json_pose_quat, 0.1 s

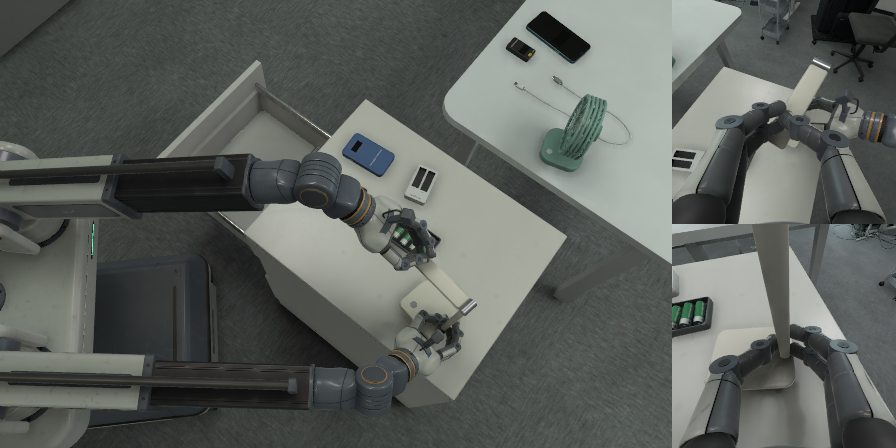R 871 -148 748, 70 46 -55, 54 -84 -1, 5, tips 0 -11 145, 12 11 146, -12 11 147. L 812 -51 927, 69 -37 -63, -45 -89 2, 0, tips 0 2 144, 12 -6 146, -12 -6 146. Camera 633 -299 1818, 4 34 -94, 99 -11 0
{"right": {"position": [0.871, -0.148, 0.748], "rotation": [0.137, -0.845, -0.247, -0.454], "gripper": 0.005, "thumb": [0.000, -0.011, 0.145], "index": [0.012, 0.011, 0.146], "middle": [-0.012, 0.011, 0.147]}, "left": {"position": [0.812, -0.051, 0.927], "rotation": [0.111, 0.879, -0.206, 0.416], "gripper": 0.000, "thumb": [0.000, 0.002, 0.144], "index": [0.012, -0.006, 0.146], "middle": [-0.012, -0.006, 0.146]}}

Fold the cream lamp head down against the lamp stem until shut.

{"right": {"position": [0.871, -0.148, 0.749], "gripper": 0.000, "thumb": [0.000, 0.019, 0.126], "index": [0.012, -0.012, 0.135], "middle": [-0.012, -0.013, 0.134]}, "left": {"position": [0.812, -0.052, 0.899], "rotation": [0.121, 0.874, -0.201, 0.425]}}
